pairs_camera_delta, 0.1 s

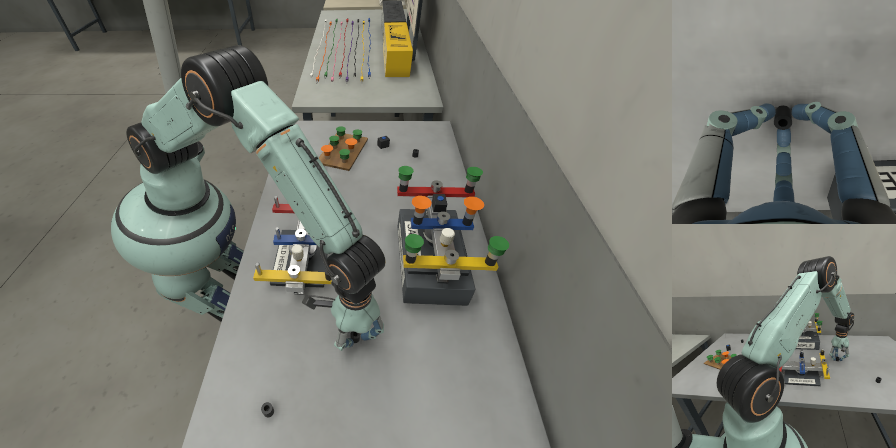R 41 237 742, 4 69 72, 61 -59 53, 23, tips 0 -20 146, 17 10 146, -17 10 146. Base. Camera 723, -3 -69 -73

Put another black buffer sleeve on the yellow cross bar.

position x=+0 y=+0 z=+0 rotation rx=-0.1 ry=+0.1 rz=-0.1 grip=-6 thumb thumb_x=+0 thumb_y=+1 thumb_z=+0 index index_x=-2 index_y=-1 index_z=-1 middle middle_x=+2 middle_y=-1 middle_z=-1 | base forward=+0 left=+0 turn_left=+0.0
